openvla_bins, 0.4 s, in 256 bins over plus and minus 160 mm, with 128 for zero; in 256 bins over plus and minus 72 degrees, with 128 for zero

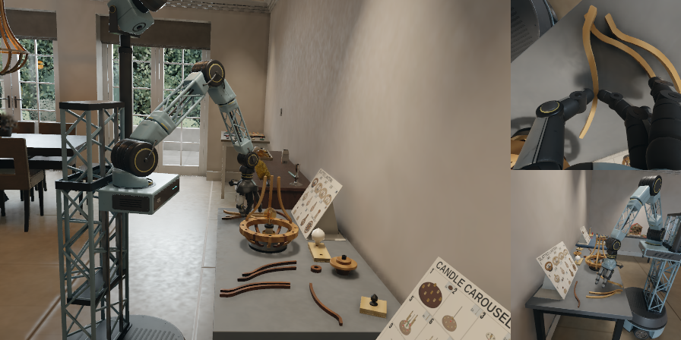R -51 215 2042, -5 98 20, 52 -14 84, 4, tips 0 -15 175, 30 98 175, 0 12 177, -30 98 175. Base. Camera 674, 5 -98 -20

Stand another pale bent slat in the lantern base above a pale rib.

119 130 122 125 184 139 0 128 128 128 128 127 128 128 128 128 128 125 129 128 128 128
